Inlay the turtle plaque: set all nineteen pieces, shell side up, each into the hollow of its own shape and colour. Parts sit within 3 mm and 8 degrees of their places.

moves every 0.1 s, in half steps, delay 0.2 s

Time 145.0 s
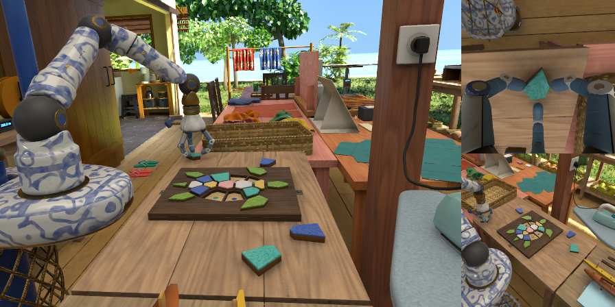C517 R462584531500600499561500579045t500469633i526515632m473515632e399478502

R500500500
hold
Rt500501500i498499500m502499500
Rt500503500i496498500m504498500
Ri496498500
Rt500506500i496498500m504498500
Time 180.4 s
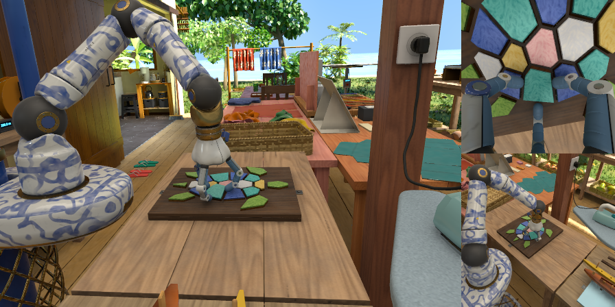C517 R484581437502599512562508422055t500465638i530516638m468518638e434473475

R496452501500500500500t500496501i516510505m495503502
R488442501t500501500i502501499e466474501
R480436500t500501500i495497497e457472500
R473434500i494496497e449468496
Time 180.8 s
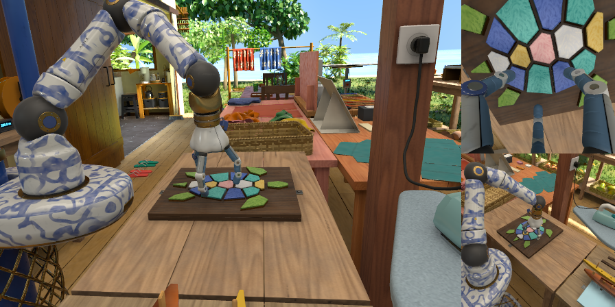C517 R484572437502599512563508422087t500450646i549528650m458524647e429469474

R466432501e442464493
R461432502e440466493
R460436500e440470493
R458440501e440474493
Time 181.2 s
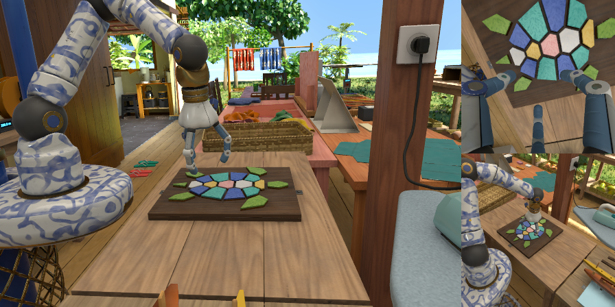C517 R478558437503599512563507422082t500451646i542524647m458524647e418462474

R458448501e445480496
R464458502e454488502
R471468502e466494505
R477480502e478498507
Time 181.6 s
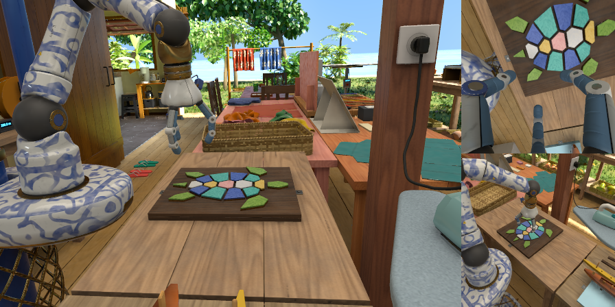C517 R470547437503599512563507422082t500451646i542524647m458524647e405456472

R486490501501500502500e490500503
hold
hold
hold
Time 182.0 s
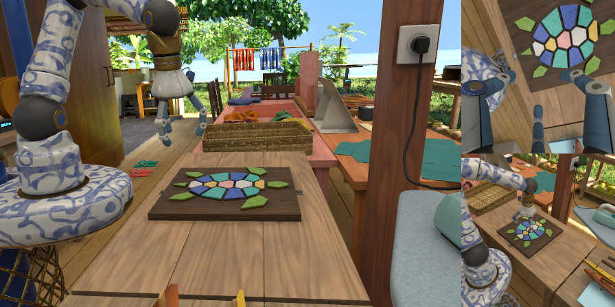C517 R465542437502599512563508422082t500451646i542524647m458524647e399456473

hold
hold
hold
hold
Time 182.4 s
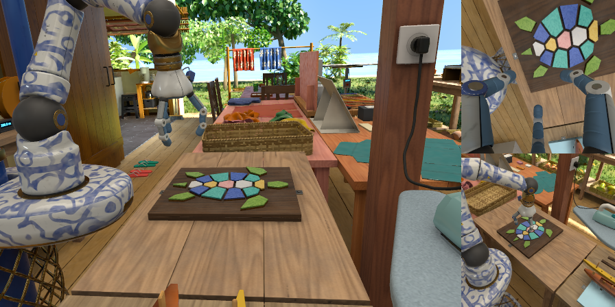C517 R465542437502599512563508422082t500451646i542524647m458524647e400456473

hold
hold
hold
hold
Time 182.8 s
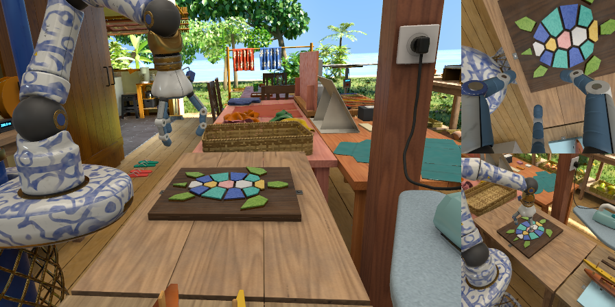C517 R465542437502599512563508422082t500451646i542524647m458524647e400456473

done
